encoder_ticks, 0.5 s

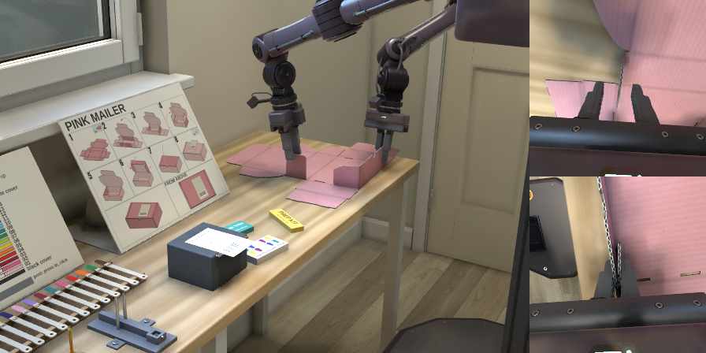R joints 45 40 -87 97 -52 -26 41, 352 -86 38, -1 25 -97, 100 0 -1, 8. L joints 64 7 -88 35 -78 -7 122, 521 107 73, -21 -2 -98, 8 -100 0, 36. Torso joints 806. Base. Camera -362 1713 713, 48 -80 -36, -85 -52 1
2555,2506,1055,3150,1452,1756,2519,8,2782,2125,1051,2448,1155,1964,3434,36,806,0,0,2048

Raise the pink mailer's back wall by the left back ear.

2555,2504,1054,3147,1450,1756,2519,0,2755,1999,999,2201,1210,2029,3324,36,806,0,0,2048
